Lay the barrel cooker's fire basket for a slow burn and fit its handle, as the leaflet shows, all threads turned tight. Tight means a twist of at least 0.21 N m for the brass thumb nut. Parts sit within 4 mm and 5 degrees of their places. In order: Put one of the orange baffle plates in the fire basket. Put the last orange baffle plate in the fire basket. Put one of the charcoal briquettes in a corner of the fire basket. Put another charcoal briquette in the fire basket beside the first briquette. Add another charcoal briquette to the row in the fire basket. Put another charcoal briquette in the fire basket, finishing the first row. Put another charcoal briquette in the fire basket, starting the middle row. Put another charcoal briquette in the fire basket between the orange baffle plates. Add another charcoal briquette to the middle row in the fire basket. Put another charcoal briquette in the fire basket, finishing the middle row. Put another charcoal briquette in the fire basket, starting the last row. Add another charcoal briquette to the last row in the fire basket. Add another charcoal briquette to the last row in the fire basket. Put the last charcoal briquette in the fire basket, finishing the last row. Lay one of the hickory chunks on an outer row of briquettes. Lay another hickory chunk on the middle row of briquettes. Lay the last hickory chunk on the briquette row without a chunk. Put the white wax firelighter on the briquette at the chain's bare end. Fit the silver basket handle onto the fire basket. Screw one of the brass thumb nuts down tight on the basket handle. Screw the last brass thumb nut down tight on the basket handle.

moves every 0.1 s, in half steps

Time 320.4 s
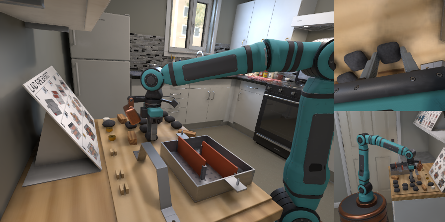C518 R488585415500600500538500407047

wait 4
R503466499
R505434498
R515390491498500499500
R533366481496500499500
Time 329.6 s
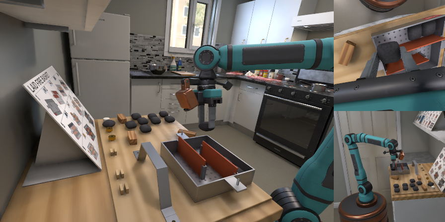C518 R539563397511597477541475412047

hold
R510502483
hold
hold
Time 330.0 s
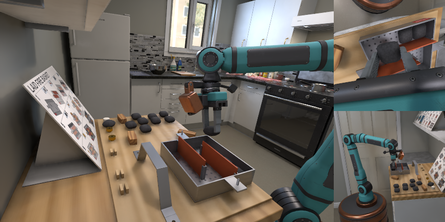C518 R541564392512596475541472413047

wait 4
R502500501
hold
hold
R504518495
R505540489
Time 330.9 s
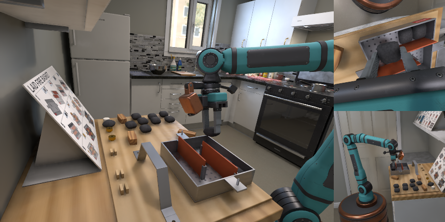C518 R542566392512596474541472413047

R509566482500502500500
R510582478
R511584476
R510576478
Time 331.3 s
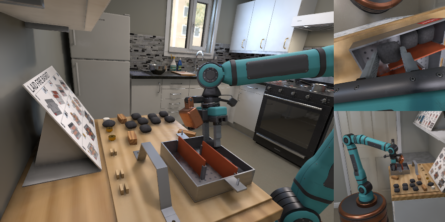C518 R543576389512596474540471413047

R509554484
R507534490
hold
R503506499499500502503
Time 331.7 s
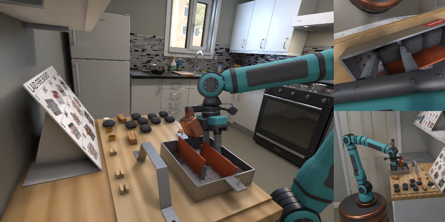C518 R544583387512596474540472413047

hold
hold
hold
hold
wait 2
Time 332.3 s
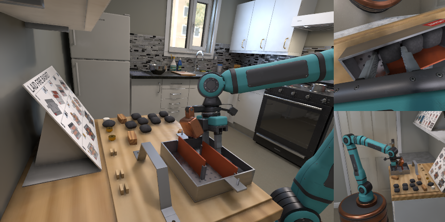C518 R544583387512596474540472413050

R498468508
R492438518500502500500
R470410537503516499500
R444402554508534497507
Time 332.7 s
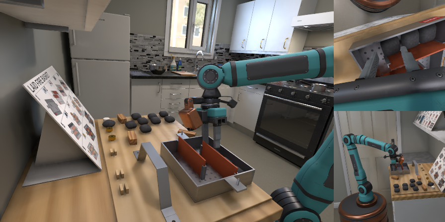C518 R541575390511596474537472412050

R414424571513560495500
R392454580517580494500
R378480586519594493500
R372494588521602494500
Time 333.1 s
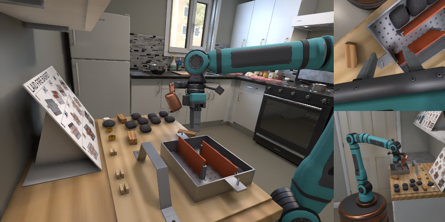C518 R526568402505598479499479402057

R370500590522604493500
R368502590522606494500
R368504590523604493500
R367506591521604494500
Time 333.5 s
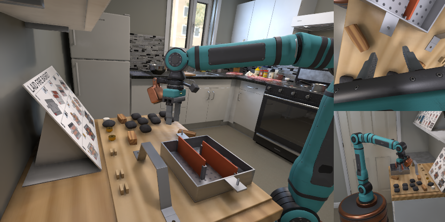C518 R508568413500599487454489412057

R364520594522598495500
R363538594519590496500
R378556583516568496500
R402564566510546498500
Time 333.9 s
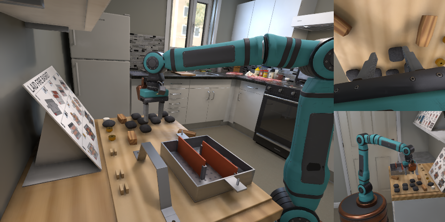C518 R488572427500600497418498442057

R437550541
R467530522
hold
hold
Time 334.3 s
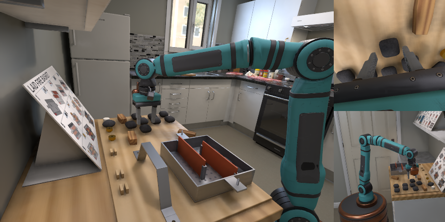C518 R480578433500600499413500451057

R500500500502500501500
hold
hold
R502518497
R502536497500500500497
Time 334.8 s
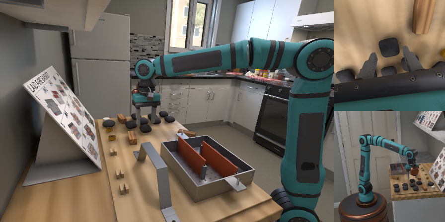C518 R480579433500600500413500451057

R502540497
R501530498
hold
hold
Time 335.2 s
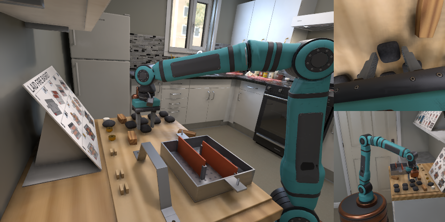C518 R480585432500600500413500451054

hold
R503498499502500501497
R503498499502500501496
R503498499502500501497
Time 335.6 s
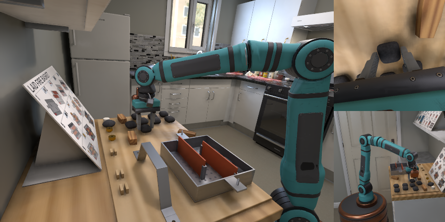C518 R480585433500600500413500451050

hold
R501498498500500500497
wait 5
R504496497
hold
hold
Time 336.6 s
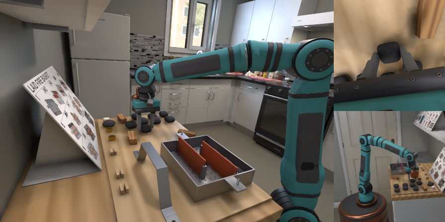C518 R480585432500600500413500451047

R502468497
R504438497
R512394491501502498500
R527370481502502497500
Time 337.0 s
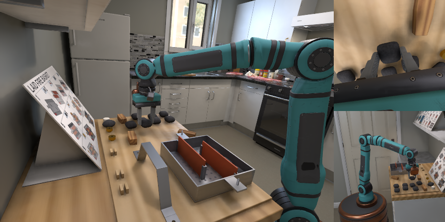C518 R480576432500600500412500452047

R561382456505502491500
R598414430509504484500
R627454410510504478500
R642478397511506476500
